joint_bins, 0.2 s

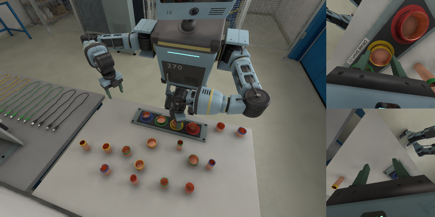R joints 104 75 -76 130 93 -96 -6, 366 -332 148, -1 0 -100, -87 49 1, 65. L joints 104 22 -97 114 79 -83 32, 383 44 35, 0 -1 -100, 87 49 0, 57. Torso joints 444. Base. Camera 876 118 727, -63 -20 -75, -30 95 0

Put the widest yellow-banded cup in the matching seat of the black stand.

128 128 128 128 128 128 128 151 127 128 127 128 127 129 128 108 128 128 128 128
